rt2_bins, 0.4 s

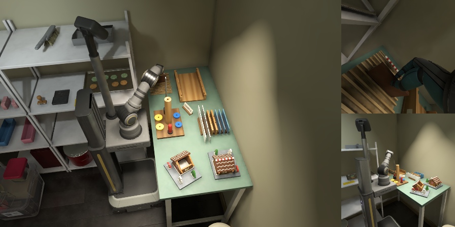R 317 497 935, 11 8 -99, 2 100 9, 0, tips 13 31 104, 13 47 105, 6 37 57. Base. Camera 176 -985 2243, 10 64 -77, 99 -17 -1

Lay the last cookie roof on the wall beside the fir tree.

0 136 123 187 127 130 125 255 128 128 128 128 128 128 128 128 127 128 128 128
